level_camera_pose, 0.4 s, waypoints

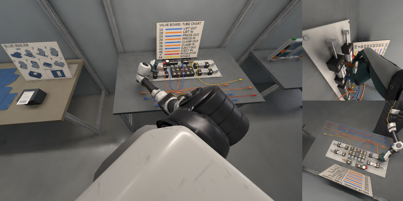R 59 620 654, 74 64 20, -26 1 97, 2, tips 18 34 106, 18 58 108, 7 45 63, -10 43 56, -22 42 50. Base. Head -45 60. Camera 695, 0 87 50, 100 0 0
R515655414574564520474501597002t500500500i500500500m500500500r500500500l500500500 B500500500 E500500

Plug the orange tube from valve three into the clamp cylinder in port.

R513656412573565520474500597000t500506497i501495497m500500501r500499500
